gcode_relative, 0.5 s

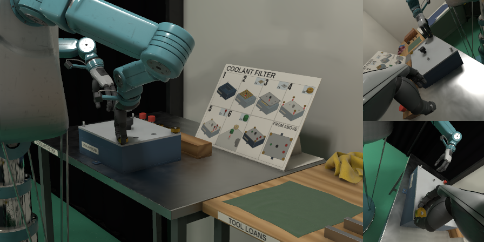R 301 -118 107, 0 0 -100, 44 90 0, 22, tips 14 28 124, 24 65 125, 7 66 126. L 438 228 123, 0 0 -100, -16 99 0, 50, tips 15 -14 124, 22 -79 125, 4 -79 125. Base. Camera -445 -1349 511, 60 76 -24, 79 -62 0

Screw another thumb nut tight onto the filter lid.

T1 G91 G1 X-0.8 Y0.9 Z0.1 A0.0 B0.1 C-20.7 S7.4
T2 G91 G1 X0.0 Y0.0 Z0.0 A0.0 B0.0 C0.0 S50.2
